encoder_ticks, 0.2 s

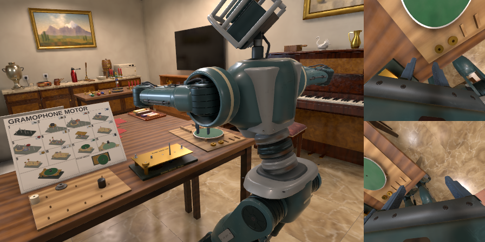R joints 115 99 -102 136 -83 102 -106, 267 -371 975, 0 0 -100, -58 -82 0, 101. L joints 87 10 -93 105 86 -87 39, 350 -38 895, 0 0 -100, -84 -54 0, 42. Torso joints 362. Base. Camera -441 705 1272, 76 -59 -28, -63 -78 -6
3358,3172,885,3598,1102,3204,839,101,3038,2157,986,3244,3025,1055,2486,42,362,0,0,2048

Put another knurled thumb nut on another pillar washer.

3358,3172,885,3598,1103,3204,839,101,3021,2099,986,3215,3012,1060,2619,42,362,0,0,2048
